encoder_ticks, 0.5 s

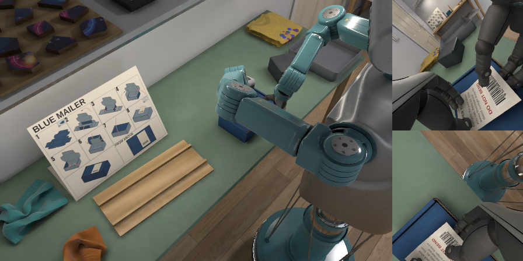R joints 84 29 -108 121 52 -78 -78, 413 -109 872, 79 -1 -61, -61 2 -79, 16, tips 15 31 124, 21 63 125, 4 61 125. L joints 92 -2 -120 64 -61 27 146, 497 -109 860, 5 1 -100, -12 99 0, 27, tips 15 -26 124, 21 -67 125, 4 -68 125. Torso joints 323. Base. Camera 36 785 1856, 39 -50 -77, -78 -63 1
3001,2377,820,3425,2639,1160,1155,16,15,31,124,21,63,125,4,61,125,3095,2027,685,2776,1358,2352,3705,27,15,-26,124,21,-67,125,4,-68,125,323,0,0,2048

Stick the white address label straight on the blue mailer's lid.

2986,2379,805,3523,2605,1103,1237,23,16,31,124,21,63,125,4,73,127,3085,2027,688,2769,1359,2354,3694,34,14,-21,125,21,-72,126,4,-69,126,322,0,0,2048
